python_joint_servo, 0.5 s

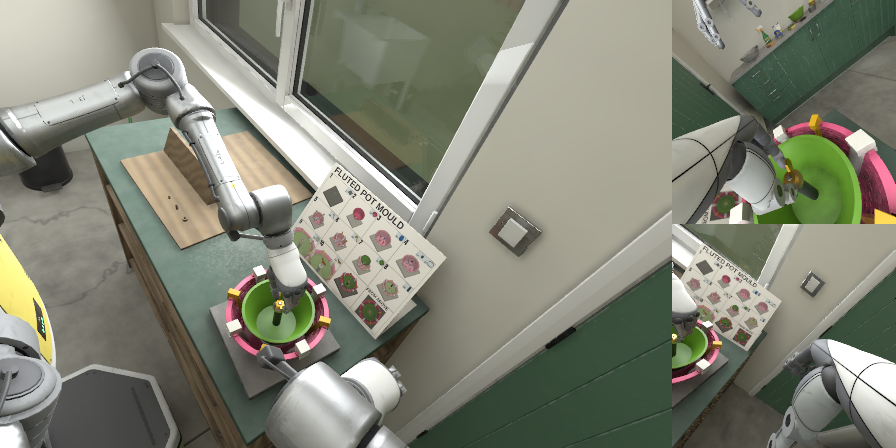R joints 59 124 -51 113 -69 56 -167, 449 -462 333, 0 0 -100, 100 0 0, 104, tips 9 -10 133, 25 112 135, 6 113 135, -11 113 131. L joints 106 28 -95 103 105 -30 -1, 533 -182 151, 0 -1 -100, 3 100 -1, 12, tips 15 -32 134, 16 -71 135, 7 -47 76, -11 -44 67. Torso joints 653. Base. Camera 237 -513 867, 55 46 -70, 77 -60 22
right.servo_j([1.037, 2.172, -0.893, 1.980, -1.208, 0.973, -2.914])
right.gripper.move(0.104)
right.move_thumb(0.009, -0.010, 0.133)
right.move_index(0.025, 0.112, 0.135)
right.move_middle(0.006, 0.113, 0.135)
right.move_ring(-0.011, 0.113, 0.131)
left.servo_j([1.851, 0.484, -1.665, 1.799, 1.828, -0.516, -0.012])
left.gripper.move(0.012)
left.move_thumb(0.015, -0.032, 0.134)
left.move_index(0.016, -0.071, 0.135)
left.move_middle(0.007, -0.047, 0.076)
left.move_ring(-0.011, -0.044, 0.067)
torso.move(0.653)
base.move(0.000, 0.000, 0.000)

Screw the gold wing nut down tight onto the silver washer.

right.servo_j([1.037, 2.171, -0.893, 1.979, -1.208, 0.973, -2.915])
right.move_middle(0.007, 0.113, 0.135)
left.servo_j([1.785, 0.471, -1.566, 1.734, 1.929, -0.640, -0.227])
left.gripper.move(0.008)
left.move_thumb(0.016, -0.034, 0.134)
left.move_index(0.017, -0.068, 0.135)
